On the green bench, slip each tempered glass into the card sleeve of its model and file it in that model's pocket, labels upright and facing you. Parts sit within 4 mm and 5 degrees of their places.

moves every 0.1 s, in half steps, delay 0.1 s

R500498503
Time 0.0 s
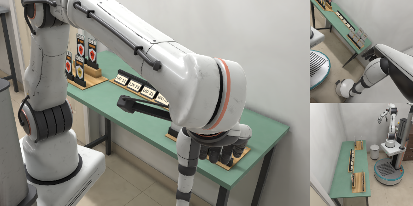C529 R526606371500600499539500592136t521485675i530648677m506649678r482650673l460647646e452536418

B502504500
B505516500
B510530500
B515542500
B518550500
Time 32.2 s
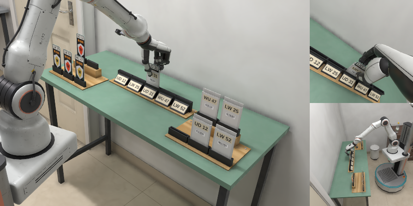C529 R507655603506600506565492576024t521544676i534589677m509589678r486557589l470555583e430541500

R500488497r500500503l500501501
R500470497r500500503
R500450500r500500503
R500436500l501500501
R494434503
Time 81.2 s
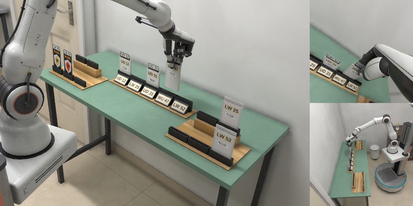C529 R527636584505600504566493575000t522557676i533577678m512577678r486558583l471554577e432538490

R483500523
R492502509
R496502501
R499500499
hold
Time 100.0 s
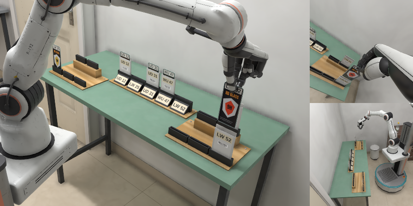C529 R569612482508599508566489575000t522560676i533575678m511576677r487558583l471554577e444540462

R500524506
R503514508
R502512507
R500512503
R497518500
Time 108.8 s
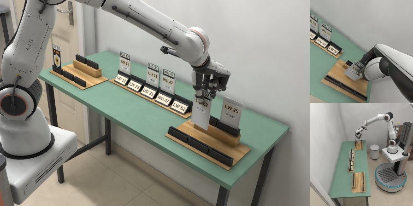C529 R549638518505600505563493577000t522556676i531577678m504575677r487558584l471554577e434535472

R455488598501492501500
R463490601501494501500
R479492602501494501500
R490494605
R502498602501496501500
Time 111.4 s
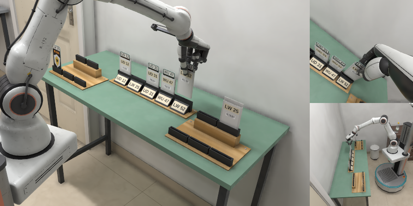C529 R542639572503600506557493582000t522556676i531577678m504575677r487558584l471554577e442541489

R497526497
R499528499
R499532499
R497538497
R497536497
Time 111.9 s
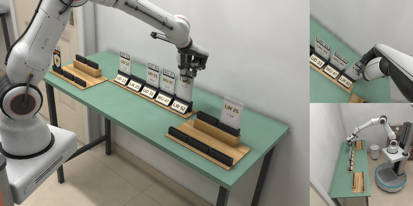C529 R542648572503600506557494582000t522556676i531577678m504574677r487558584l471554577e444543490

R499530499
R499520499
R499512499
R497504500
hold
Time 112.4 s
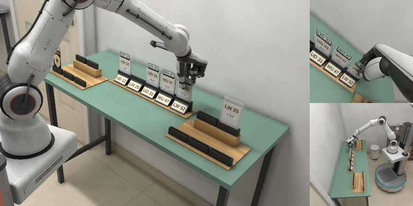C529 R542655571503600506557493582000t522556676i531577678m504574677r487558584l471554577e446545491

hold
hold
Rt501520493i499490497m501490495l499500500
Rt501500500i500499500m500499500l500500501
Rt500499500i500501500m500501500l501500500
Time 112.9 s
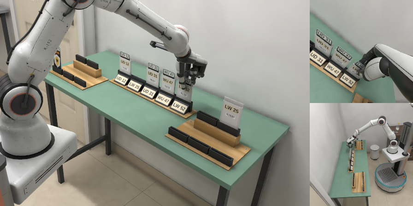C529 R542655572503600506557493582001t522555677i532578678m504575678r487558583l470554577e446544491

Rt500499500i499502500m500502500l501500500
Rt500499499m500502499
Rt500498499i500502499m500502499
Rt499492499i501508499m501509500r500499503l500500502
Rt499491500i502510500m502511501r499500505
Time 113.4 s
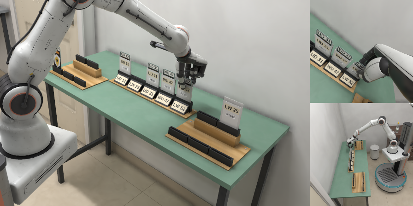C529 R542655572503600506557493582010t522550676i531582677m504580677r487557584l470554578e446545491

Ri502507501m503509501r499500505l500501505
Rm503504500r500500506l500501505
R499488499r500499504
R499468499m502501500r500500503
R499448499r500500502l500501501
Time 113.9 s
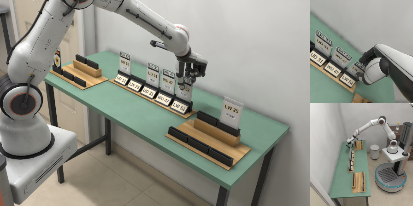C529 R542652572503600506557493582025t521543676i533590678m508589678r486557592l470555584e445544491

R499434499
R493434502
R482446505
R461458518500498500500l501500500
R434470531
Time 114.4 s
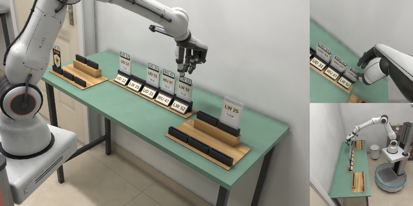C529 R538637573504600506557493582025t521543676i533590678m509589678r486557593l469556584e439540488

R414480542
R403488548
R400494548
R398498548
R400498548
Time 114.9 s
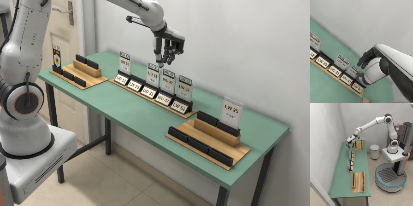C529 R512635586504600506557493582025t521543676i533590678m509589678r486557593l470556584e425535486

R399498550499502501500
R398500548
R400500548501502501500
R399500550501504501500
R399498550
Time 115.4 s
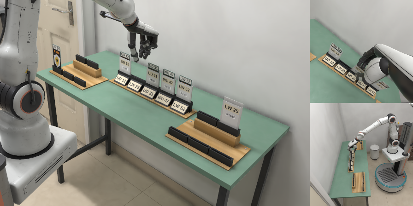C529 R485635600504600506559493580025t521543676i533589678m509589678r486557593l470556584e416533486

R398500548500504500500
R399500550
R399498550501504501500
R400500548501504501500
R400500548501504501500
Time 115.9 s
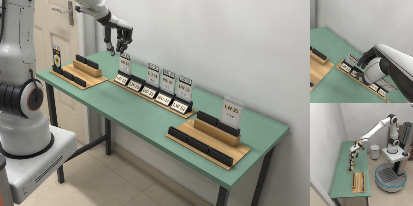C529 R457635614505600506562492578025t521543676i533590678m509589678r486557593l470556584e411533489

R400500548
R400498548500502500500
R400500548499504501500
R399500550
R403500548501502501500
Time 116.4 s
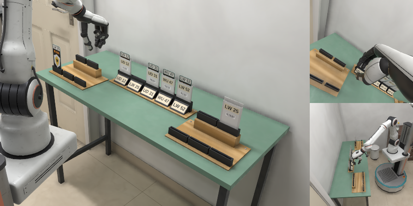C529 R429635628505600505565493576025t521543676i533590678m509589678r486557593l470556584e406536499

R403500548
R402498547
R400498548500500500500
R402500547
R403504548
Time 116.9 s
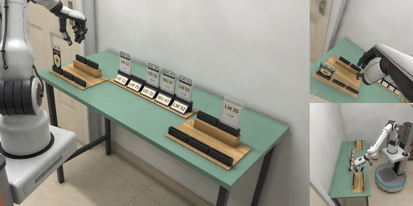C529 R402636642506600505566492575025t521543676i533589678m509589678r486557593l470556584e397543513

R407506547
R417512540
R434522531
R456532519
R479540510
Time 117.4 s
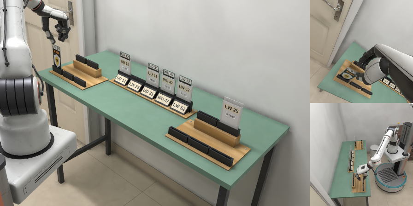C529 R381641652506600505566492575025t521543676i533589678m509589678r486557593l470556584e388553524

R494540503
R500532497
R501518496
R501506496
hold
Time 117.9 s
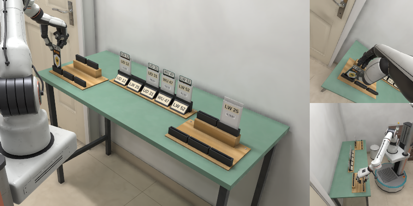C529 R380649652505600505566492575025t521543676i533589678m509589678r486557593l470556584e387555526

hold
hold
hold
R503498497
R504498499
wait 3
R501496496t500504501i500494500m500495500
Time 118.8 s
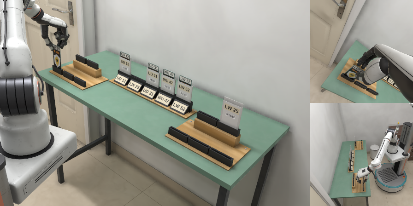C529 R381649653505600506566492575025t521543676i533589678m509589678r486557593l470556584e387555526

hold
Rt500504500i500493499m500495500
Rt500506500i500493500m500495500
Rt500506500i500494500m500495500
Rt500505500i500494500m500495500
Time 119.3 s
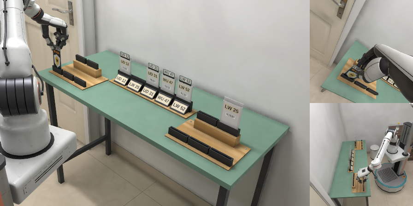C529 R381649652505600506566492575008t521551677i534579679m509581678r486557593l470556584e387555526

Rt500506500i500494500m500495500
Rt500505500m500495500
Rt500506500m500495500
Rt500508497i499494498m499497498
Rt502522491i497487495m499491495r500501497l500500497
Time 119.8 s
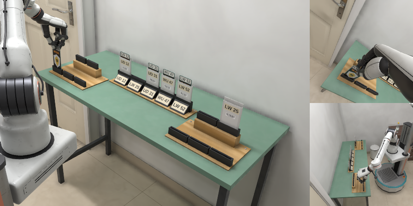C529 R381649652505600506566492575000t521556677i534575679m509575678r486557593l470556584e387555526

Rt504535483i495480491m498485490r500500496l501500496
Rt505539481i494479490m499483490r500500496
Rm499484491l502498495
hold
hold
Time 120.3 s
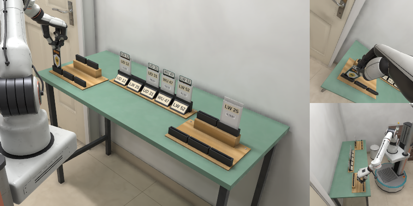C529 R381649652505600506566492575000t521558676i533573678m511574677r487557589l471554578e387555526

Rt505537482
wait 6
R501486499
R501472499
R500458497
R501454496
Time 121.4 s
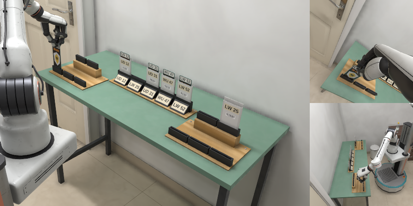C529 R381644652505600506566492575000t521558676i533573678m510574677r487557589l471554577e388554525

R500456497
R501464499
R501480499
hold
hold
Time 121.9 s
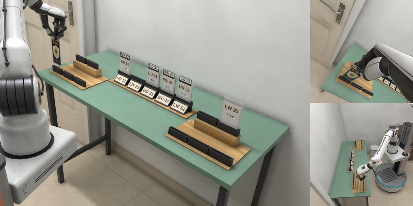C529 R381637653505600506566492575000t521558676i533573678m510574677r487557589l471554577e388552523

hold
R521490481
R545482465
R568474449
R581472442
R585472438
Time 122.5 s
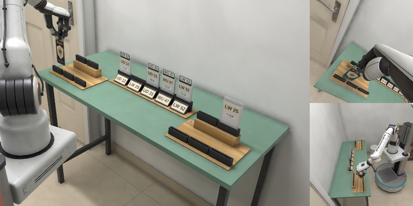C529 R392633645505600506566492575000t521558676i533573678m510574677r487557589l471554577e395544513

R587472436
R588470435
R588470435
R590470436500502500500
R590470436
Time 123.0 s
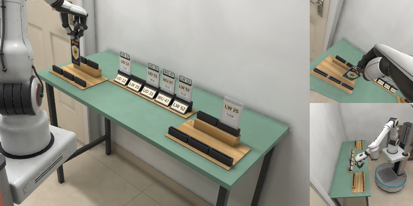C529 R416626628505600507565492575000t521558676i533573678m510574677r487557589l471554577e403535495

R589470434
R589470434
R590470436
R590470436500502497500
R588470435
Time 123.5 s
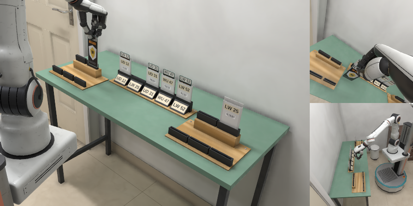C529 R440618611505600507566492575000t521558676i533573678m510574677r487557589l471554577e406531477

R588470435
R588470438
R588472438
R590472436
R590470436501502499500
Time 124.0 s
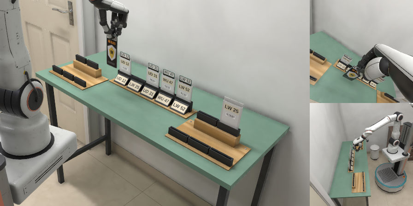C529 R464611594505600507566491575000t521558676i533573678m510574677r487557589l471554577e404530466

R590470436
R587472436
R587472436
R590472436
R590474436
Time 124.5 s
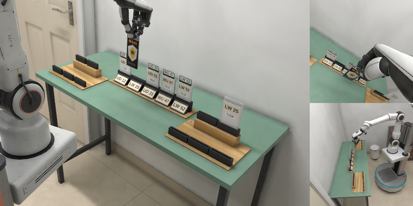C529 R489603577506600508566490574000t521558676i533573678m510574677r487557589l471554577e402530464

R588478438
R590480436500502497500
R591482435
R590484436
R591488435
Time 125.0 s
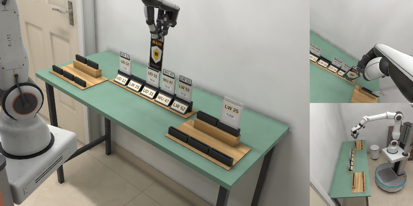C529 R514597560506599509567490574000t521558676i533573678m510574677r487557589l471554577e407530469

R591490435
R590492436
R591494435
R589496434
R588498435
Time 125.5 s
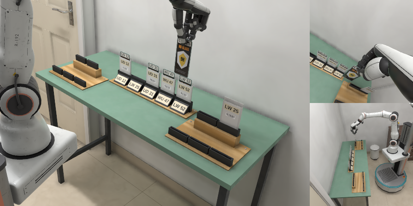C529 R539595542506599508567490574000t521558676i533573678m510574677r487557589l471554577e422532473

R590500436
R590502436
R590502436
R585500438
R578500442
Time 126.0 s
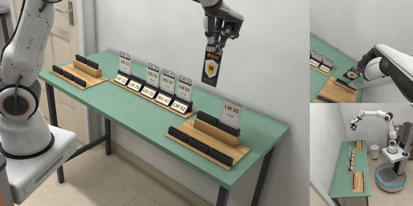C529 R564596525506600508567490574000t521558676i533573678m510574677r487557589l471554577e442539473

R564500454
R549500464
R535498473
R525498480
R514498488501500499500
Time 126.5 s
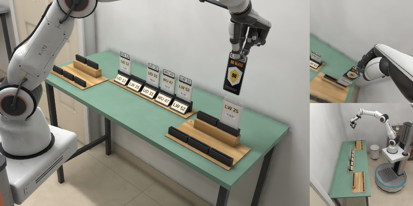C529 R579596514506600508567490574000t521558676i533573678m510574677r487557589l471554577e455546471

R507498493
R503500497
R499502499
R497502500
hold
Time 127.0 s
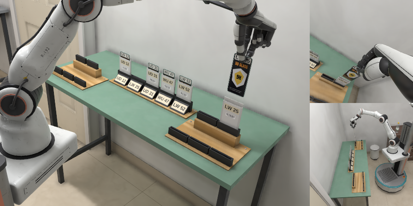C529 R581597513506599508567489574000t521558676i533573678m510574677r487557589l471554577e456547471

R497498500
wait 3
R494498500
R493498502
hold
hold
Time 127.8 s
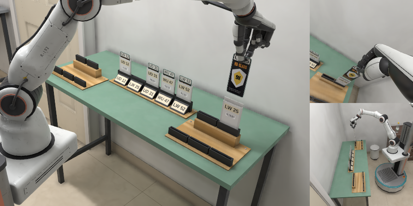C529 R581597513507599508567489574000t521558676i533573678m510574677r487557589l471554577e455546471

hold
R496510499499502499500
R494522497
R493530499
R497530500
R501524504
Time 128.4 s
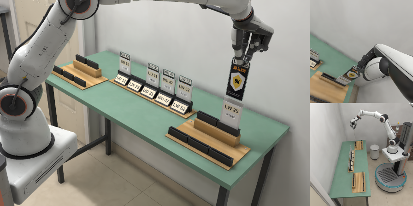C529 R580602513507599508567490573000t521558676i533573678m510574677r487557589l471554577e454545471

R504514507
R502512507
R499512501500500497500
R496518499
R494526497
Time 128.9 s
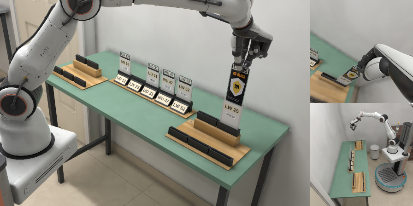C529 R581607514508599508567489573000t521558676i533573678m510574677r487557589l471554577e454546471

R496542499
R497556497
R496570499
R496574499
R496568499
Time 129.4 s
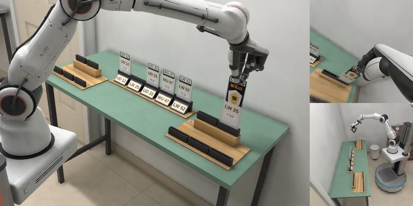C529 R581623513508599508567489573000t521558676i533573678m510574677r487557589l471554577e456547471

R496558499
R496544499
R497534500
R497518500
R497506500
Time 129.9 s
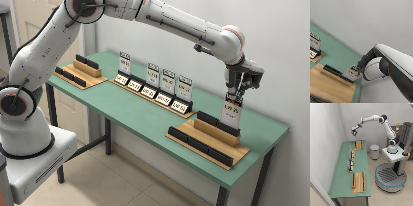C529 R581636513508599508567489573000t521558676i533573678m510574677r487557589l471554577e458548471

hold
R499498499
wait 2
R497498500t504528488i496485494m498488494l499500500
Rt501510497i499495498m499496498l499500500
Rt500499500i500501500m500501500l501500500
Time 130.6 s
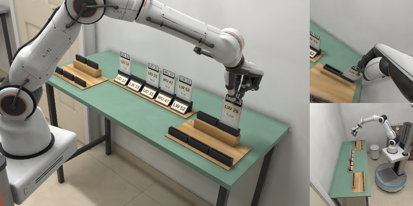C529 R581637513508599508567489573000t521558676i532574678m510574677r486557589l470554577e458548471

Rt500499500m500501500l501500500
Rt500499500i500501500m500501500
Rt500499500i500502500m500502500
Rt500495500i500507500m500506500r500500501l500500501
Rt501490500i500512500m500509500r500500503l500501504
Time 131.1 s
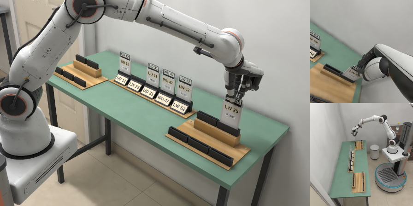C529 R581637513508599508567489573001t521555676i533576679m510577677r486557589l470554577e458548471

Rt501493500i501508500m499507501l500501504
Rr500500503l500501504
R497500500l500501503
R497510500499500501500r499500502
R497522500497498503500l500501502
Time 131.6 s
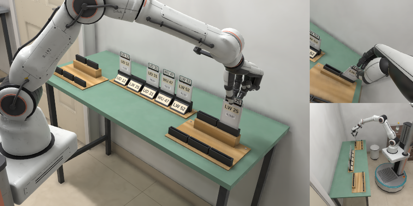C529 R581637513508599508567489573018t522547676i534586678m509585678r486557593l470555583e458549472

R499530501497496503500
R499528501
R497516500
R496506499
R497502500499500501500
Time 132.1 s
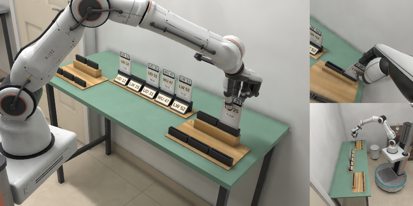C529 R581644513506600506566491575018t522547676i534586678m509585678r486557594l469556585e461550472

hold
hold
hold
Rt500502500i500496500m500497500
Rt500504500i500494500m500495500
Rt500504500i500493499m500494500
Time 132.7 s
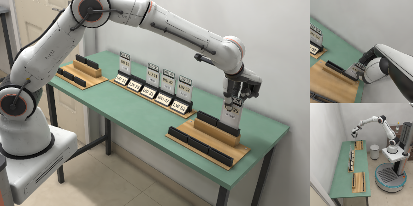C529 R581644513505600505566492575015t522548676i534584679m509584678r486557594l469556585e461551472

Rt500504500i500493499m500494500
Rt500504500i500494500m500494500
Rt500504500i500495500m500495500
Rt500506498i499497499m499497498
Rt502521492i497491495m499491494r500501496l501500497
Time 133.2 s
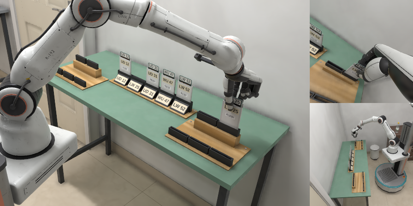C529 R581644513505600505566492575003t522552677i534575679m509576679r486557594l469556585e461551472

Rt504535485i496485493m498485491r500500496l501501496
Rt505538483i496482492m498482491r500500496
Ri495481491m498482490r500500496l501501496
Rr500500496
Rr500501496l501501497
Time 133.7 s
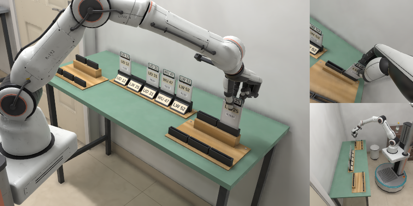C529 R581644513505600506566492575000t521555676i532575677m505575677r486557588l470557579e461551472

Ri497481492m503482490r500501496l500501497
hold
Rt505536483r500501496l500501497
hold
Rm496483491r500501497l502497501
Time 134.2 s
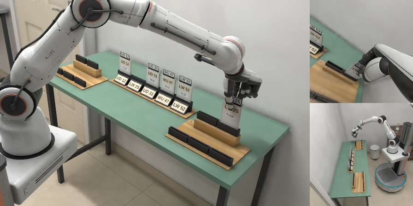C529 R581644513505600506566492575000t522555676i533575678m512575677r486559582l469559574e461551472

hold
hold
Rl502498502
hold
hold
hold
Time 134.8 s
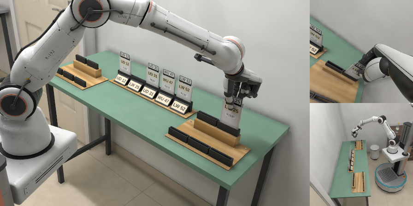C529 R581644513505600506566492575000t522555676i533575678m511575677r486559581l471554576e461551472

hold
hold
hold
R497488500
R497474500
R499456499
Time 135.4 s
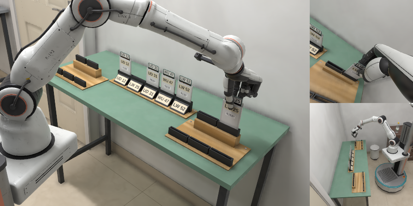C529 R581642513505600506566492575000t522555676i533575678m511575677r486559581l471554577e460550472

R497448500
R496450499
R497460500
R499478499
hold
